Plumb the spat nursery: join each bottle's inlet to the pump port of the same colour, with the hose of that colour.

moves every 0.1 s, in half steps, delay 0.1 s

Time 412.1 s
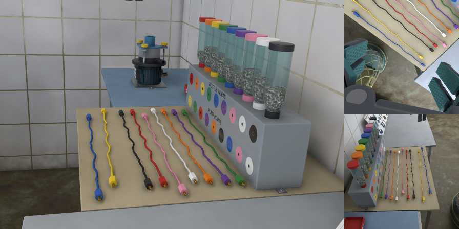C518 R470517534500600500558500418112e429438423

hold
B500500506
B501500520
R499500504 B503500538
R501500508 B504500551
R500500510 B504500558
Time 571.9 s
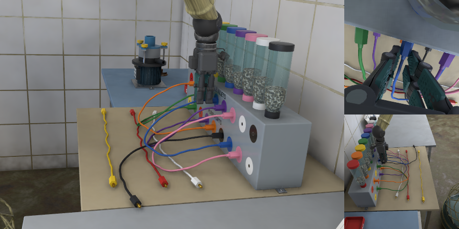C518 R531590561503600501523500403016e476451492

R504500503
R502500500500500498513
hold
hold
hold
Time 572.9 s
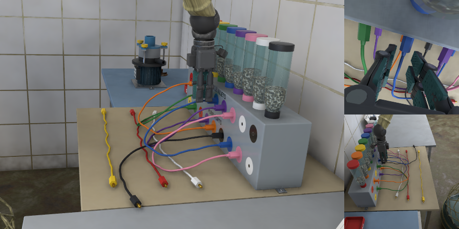C518 R530588561505600501522500403030e474445491

R449474536500474500500
R458488556500468500500
R465498565500464502500
R467500568500464502540e505516529
R467500564500464500500e505518529
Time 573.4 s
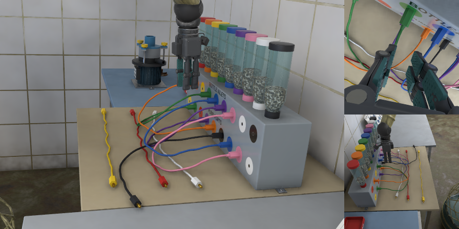C518 R518581572505600503545500411030e472440495

R467500564500462500500e503514531
R467502566500462500500e503514533
R469502566500464500500e503516533
R467502566500464500500e502518535
R465502563502464500500
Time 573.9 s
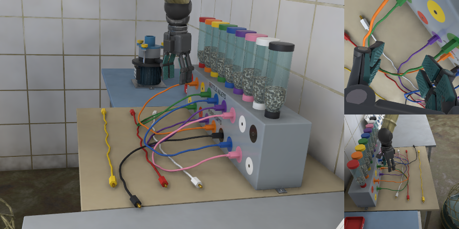C518 R509581590504600504573500432070e473444503

R467502564502464500500
R467502566500464500500
R467504566500464500500e502524539
R467506566502464500500e502526535
R470514558502464500500e502530535
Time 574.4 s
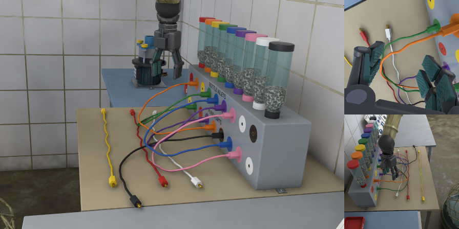C518 R500582607502600505592500461070e473449514

R473524552500464500500e502536537
R476536545500464500500e503542533
R482548536500466500500e503546529
R488560524502476498500e504548525
R491572515502486498500e504554525
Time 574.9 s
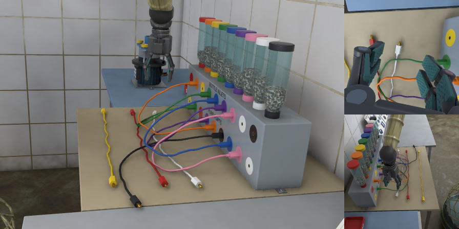C518 R493590621500600505600500494070e474460524

R495582507e504560525
R497584504e502558523
R499582494e502552514
R499574484e503546507
R500546464500500500500e507522485
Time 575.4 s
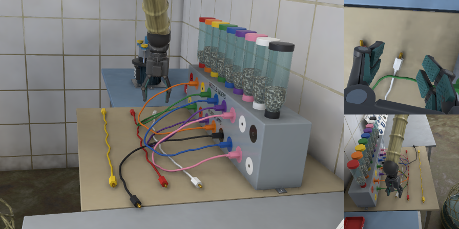C518 R492612622500600505600500500070e475475530

R500516447e509494469
R499502443e510486463
R500498453
R498500473
hold
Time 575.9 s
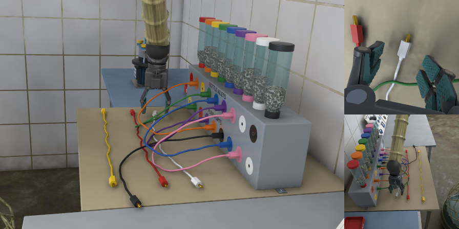C518 R492618612500600506600500500070e477476523

hold
hold
R500500500500500500460
R500500498500500500460
R500500498500502500463
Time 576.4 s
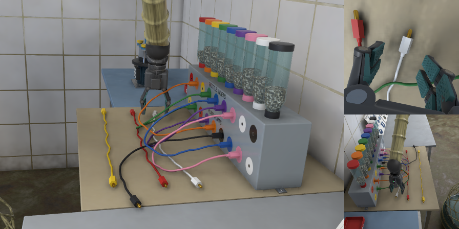C518 R492618609500600506600500500065e477475522

R500498500
R498498502500500500500
hold
R500504500
R500512500
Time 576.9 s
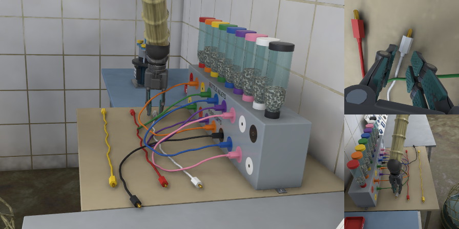C518 R492618609500600506600500500028e477475522

R500518500
R500518500
R500514500
hold
hold
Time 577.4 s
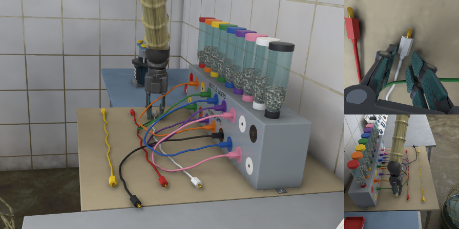C518 R492621609500600505600500500028e477478524

hold
hold
R498502500500500500486
hold
hold
hold
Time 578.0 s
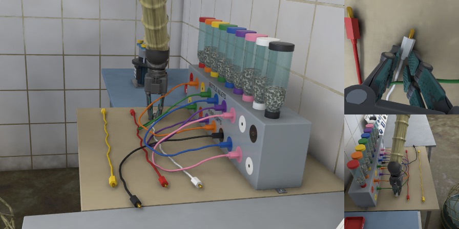C518 R492622609500600505600500500018e477478524

R500498500
R500480500
R496460497e501470484
R476444484500506500500e500448478
R453436466500514500490e496428477
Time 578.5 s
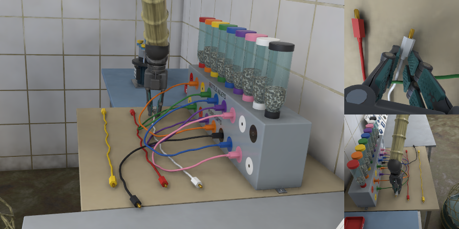C518 R491616609500600506600500499017e477475522

R432442455500518500500e489414480
R422450447498522502500e484414487
R422456443498524502500e482418487
R427456437498526502500e480420485
R435456427498528502500e480424476
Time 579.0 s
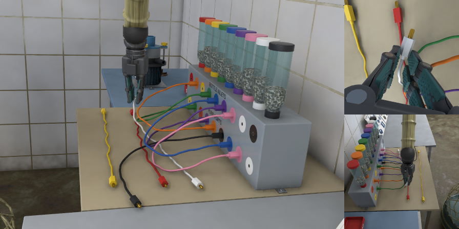C518 R473602595502600506598499480016e473452518

R444458420498530502500
R456466412500532502500
R467472405500534502500e481440456
R478482401498536502500e488458447
R486492400498536500500e493472442
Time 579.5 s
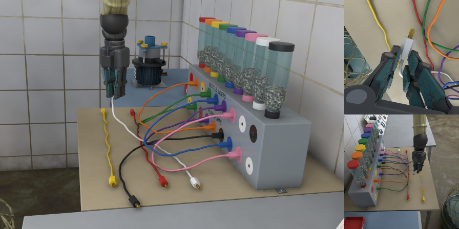C518 R460592572503600506588500452016e467433510

R494496400498538500500e497482435
R498496400498538502500e498488423
R506496404498536502500e500492415
R510496402498536500500
R518496404500538500500
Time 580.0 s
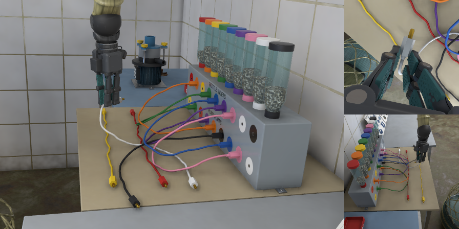C518 R460591545504600504566500425016e466428490

R524496405500538500500
R534496404498536500500
R545494408498534500500
R558494416498532500500e478494425
R571494426498528500500e480498436
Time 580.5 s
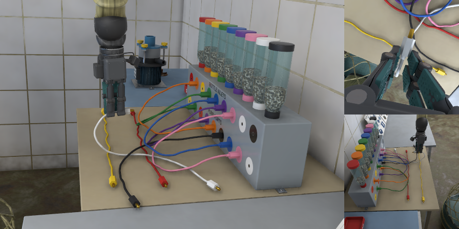C518 R469590519505600503537501407016e462426464

R583496439498520500500e486504449
R593494452498514500500e493512456
R599496467e499522459
R603496478e504532464
R606496487500500498500e507536471
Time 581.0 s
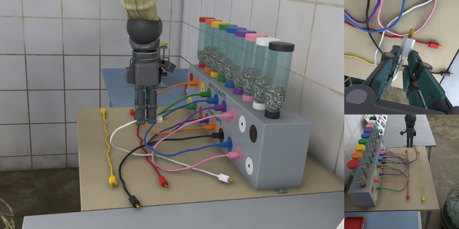C518 R493589505505600501524500403016e459429449

R607494493e511538480
R606494499e514540488
R605494503e518542499
R606496509e522542512
R599500514e525542520
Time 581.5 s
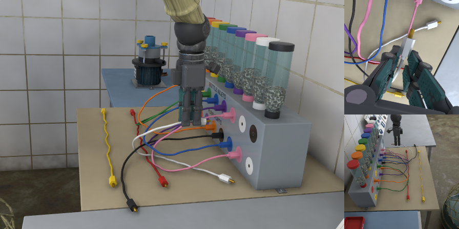C518 R522588504505600501524500403016e462440444

R575510512
R547516508
R521512506
R506502503
hold
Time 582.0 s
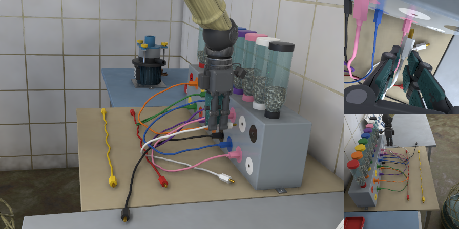C518 R537590506505600501524500403016e468449448

hold
hold
R505500505500500502500
R509500508499500504500
R513498508499500504500
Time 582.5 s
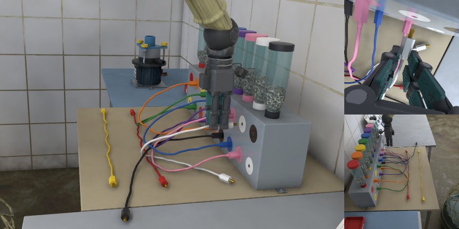C518 R537590506505600501524500403016e468450449

R513498508499500504500
R511498506
R508500503
R510498504
R512498504
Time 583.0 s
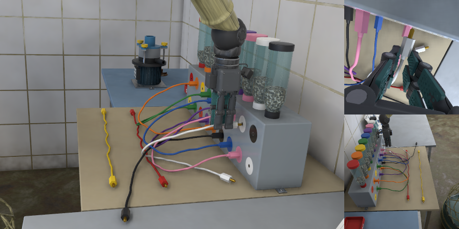C518 R541590508502600501524500403016e469452451

R512498504
R512500504
R515500505
R519500505
R519498505
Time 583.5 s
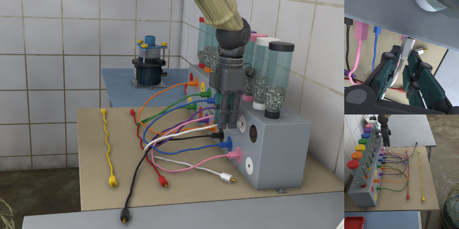C518 R543590508502600501524500403016e470453452

R523498508
R529498509e505510507
R529498509e504510503
hold
R525498508501500494500
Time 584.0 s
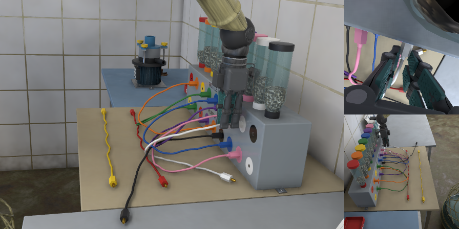C518 R544590509500600500524500403016e471456453

hold
hold
R515500505
R506500501
R502500500
R502500502501500496513
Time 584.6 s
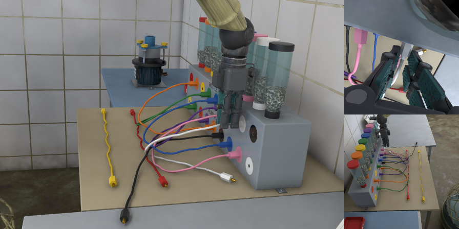C518 R544590509501600500524500403016e471455453

hold
hold
R498500498
R496496497
R490482500
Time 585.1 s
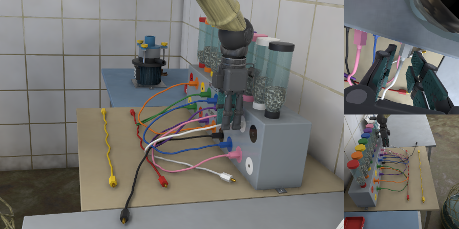C518 R545590509502600500524500403030e471454453

R482466499500500500540
R467458489500506500500
R459460477500514500500e473458465
R466474470500524500500e478468472
R481490470500532500500e486478486
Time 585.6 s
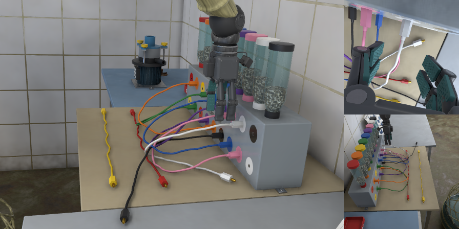C518 R537581505503600500517500401069e466446448

R490500472498536500500e491484494
R494502475498536498500
R496504475500536498500
R500506476500536500500
R503512480498536500500
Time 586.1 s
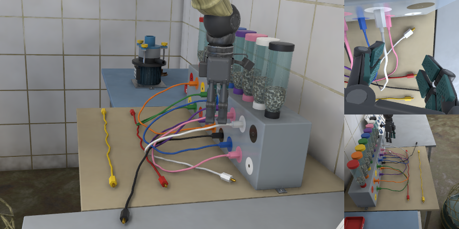C518 R535582497504600499483500401070e464441446

R505518483498536500500e506500513
R508520487500536498500e507506509
R509520485500536498500e510508516
R508520489498536498500e511506522
R507524493498534498500e512508524
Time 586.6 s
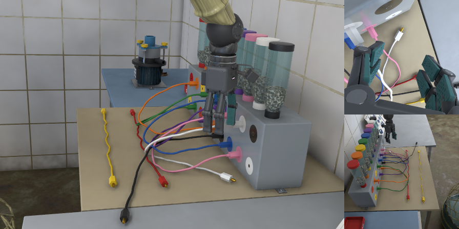C518 R537587493504600498451500413070e465442449

R507542493500526500500
R505560493500516500500
R505574495
R502582498e523558518
R500586502e522562516
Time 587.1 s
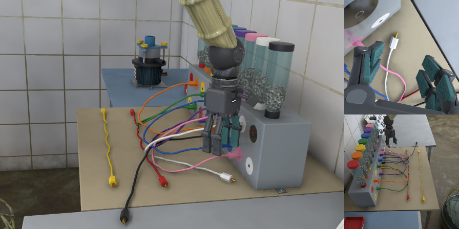C518 R539600491504600496437500422070e470449455

R493580503e521558520
R484554512e515532523
R476528520e507508521
R483506516
hold
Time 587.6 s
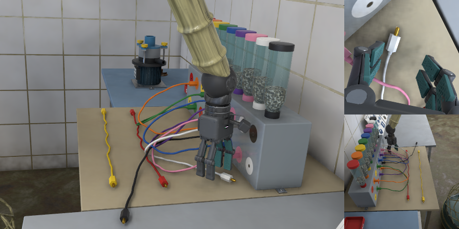C518 R536618494504600496437500422070e475461460

hold
hold
hold
hold
R504498511502504502460
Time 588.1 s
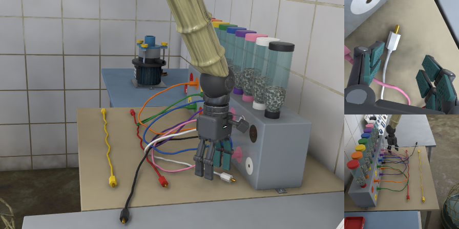C518 R536618494504600496437500422070e475461461

R509498518503506505460
R513500520505506505461
R513500520505506505500
R508500511
R503500507500502502500
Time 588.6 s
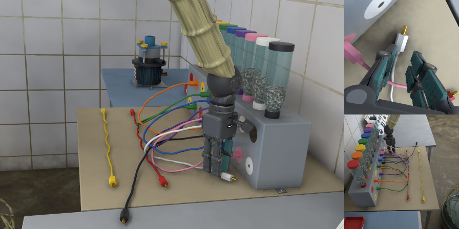C518 R539618497501600500433500425028e475464460

R502502502
R502504502
R502506502
R500506502
R495504495
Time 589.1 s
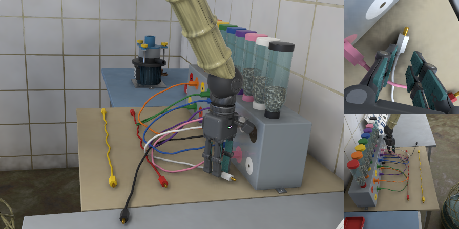C518 R539618498501600501433501426028e475465460

R489504490
R486504486
R484506485498500502507
R489506490
hold
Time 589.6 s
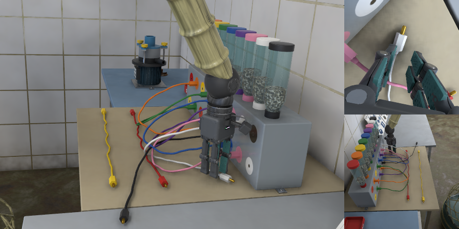C518 R537618495501600500433501426035e475464459

hold
hold
hold
R496514497494500497500
R496522497491500494500e509502534
R496524497e506506523
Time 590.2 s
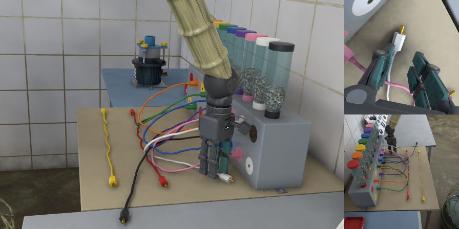C518 R537618495503600499433501426035e475463460

R495522493498502502478e505514507
R493522491
R493520491497500504500
R491522490
R493518493
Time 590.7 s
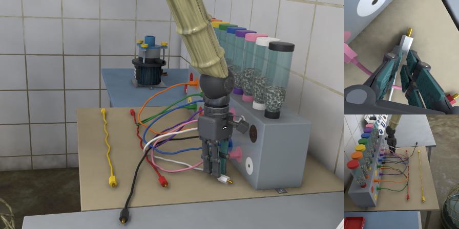C518 R537619496506600497433502426014e476462464

R493504493
R495488493499498504500
R497484493499486504500
R499482496498472502486
R499486496498466500500e494502473
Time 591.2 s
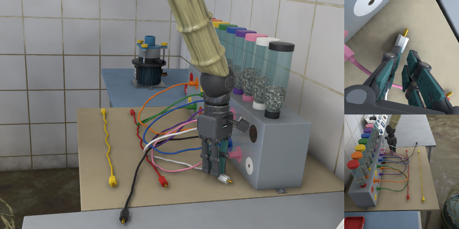C518 R536617494504600497436500423014e475460462

R501490494500464500500
R502492490500464500500
R502490490500464500500
R499488492500464500500
R500486490500464500500
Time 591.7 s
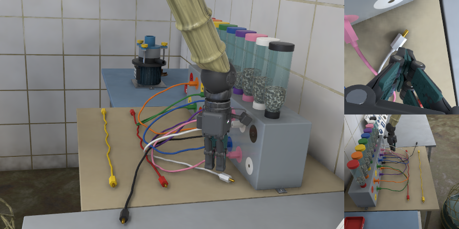C518 R537614492505600498465500406000e473460454

R502488490500464500500
R502490490500464500500e490510464
R504492490500464500500
R503494492500464500500
R503494494500464500500
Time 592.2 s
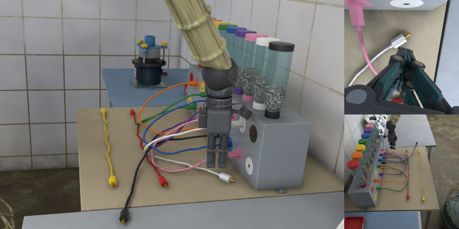C518 R537611490506600500499500400000e470462445

R503496496500466500500
R511506498500478500500
R520514501500490500500
R516512501
hold
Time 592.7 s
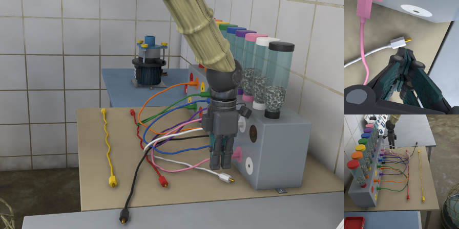C518 R540612488505600501523500403000e470466443

hold
hold
R500498502
hold
hold
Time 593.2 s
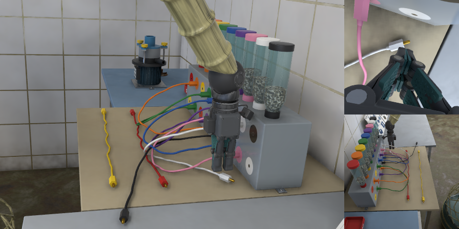C518 R541613488505600501523500403000e470466443

R500498502
hold
hold
hold
R500480502
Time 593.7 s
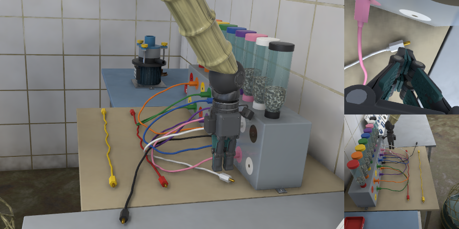C518 R541613489505600501523500403000e470466443

R500456502e489480482
R500428502
R495416503500502500540
R497432506500512500540
R497466504500524502540
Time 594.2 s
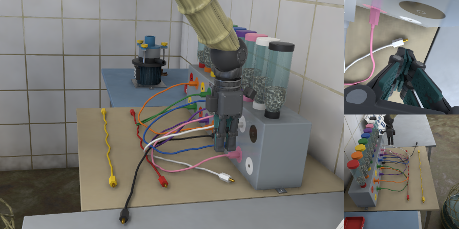C518 R541597489506600501522500402006e467458439

R500488502500532502540
R500496502500534500529e502488512
R500498502500534500500
R498496502500536500500
R498496502500536500500
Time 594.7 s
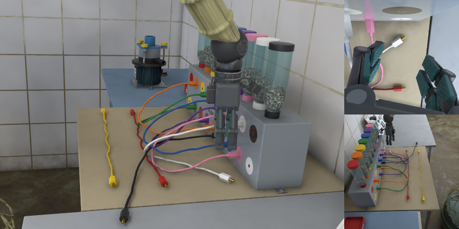C518 R541595489506600500491500400070e466453442

R500496502500534500500e503488517
R499496504500534500500
R500498502500536500500e503492517
R498500502500536500500
R498498502498534500500
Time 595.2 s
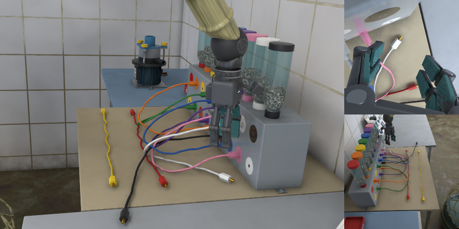C518 R541594490505600498459501409070e467449447

R498496502498534502500
R498502502500534502500
R499520504500526500500e510510516
R499542504500516500500e516528517
R499564504500508500500e519542519
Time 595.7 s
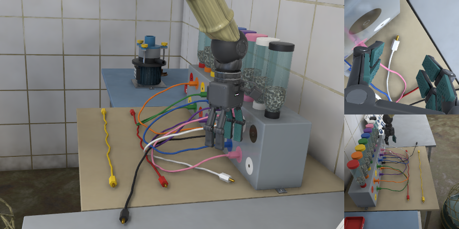C518 R540597490504600496435500424070e469448452

R497578504e522552524
R493580505e521554522
R490570511e518548523
R481544517e511522522
R474516522e505498521
